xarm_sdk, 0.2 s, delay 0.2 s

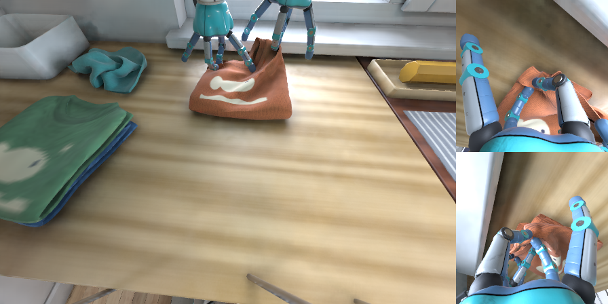R 556 -108 68, 5 7 -100, -92 39 -2, 0, tips 0 -8 120, 76 0 122, 0 5 119, -75 0 122. L 560 29 15, -4 -3 -100, 94 -35 -3, 1, tips 0 9 118, 91 0 113, 0 -5 116, -93 0 111. Base. Head 0 56. Camera 149 0 240, 56 0 -83, 0 -100 0
right.set_servo_cartesian([556.0, -108.1, 67.8, -179.0, 4.7, -113.1])
right.set_gripper_position(0)
right.move_thumb(0.0, -8.3, 120.1)
right.move_index(75.6, 0.0, 121.6)
right.move_middle(0.0, 5.0, 118.6)
right.move_ring(-75.1, 0.0, 122.3)
left.set_servo_cartesian([560.4, 29.5, 15.5, -178.5, 2.2, 69.7])
left.set_gripper_position(6)
left.move_thumb(0.0, 9.3, 118.2)
left.move_index(91.4, 0.0, 112.7)
left.move_middle(0.0, -5.0, 116.4)
left.move_ring(-92.8, 0.0, 111.2)
base.move(0.0, 0.0, 0.0)
head.move(0.1, 56.1)

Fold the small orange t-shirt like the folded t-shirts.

right.set_servo_cartesian([556.0, -108.2, 68.0, -179.0, 4.7, -113.1])
right.move_thumb(0.0, 15.4, 101.1)
right.move_index(75.7, 0.0, 121.5)
right.move_middle(0.0, -24.8, 89.6)
right.move_ring(-75.4, 0.0, 122.1)
left.set_servo_cartesian([560.3, 29.5, 13.3, -178.7, 2.2, 69.7])
left.set_gripper_position(58)
left.move_thumb(0.0, 12.6, 121.2)
left.move_index(84.6, 0.0, 118.1)
left.move_middle(0.0, -9.4, 120.6)
left.move_ring(-84.3, 0.0, 117.2)
base.move(0.3, 0.0, 0.0)
